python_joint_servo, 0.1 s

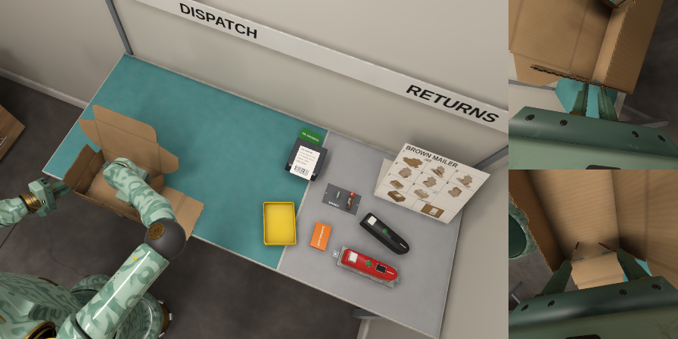R joints 98 20 -116 88 110 -74 -1, 497 -90 88, 6 1 -100, 100 0 6, 83. L joints 63 52 -111 124 -12 -67 46, 439 142 76, 83 -36 -43, -49 -8 -87, 18. Torso joints 361. Base. Camera 278 -531 1235, 36 10 -93, 38 -92 5
right.servo_j([1.703, 0.347, -2.025, 1.541, 1.924, -1.291, -0.009])
right.gripper.move(0.083)
left.servo_j([1.108, 0.907, -1.943, 2.170, -0.207, -1.163, 0.800])
left.gripper.move(0.018)
torso.move(0.361)
base.move(0.000, 0.000, 0.000)

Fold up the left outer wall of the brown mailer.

right.servo_j([1.681, 0.342, -2.032, 1.520, 1.919, -1.284, -0.021])
right.gripper.move(0.084)
left.servo_j([1.197, 0.908, -1.959, 2.192, -0.093, -1.139, 0.741])
left.gripper.move(0.043)
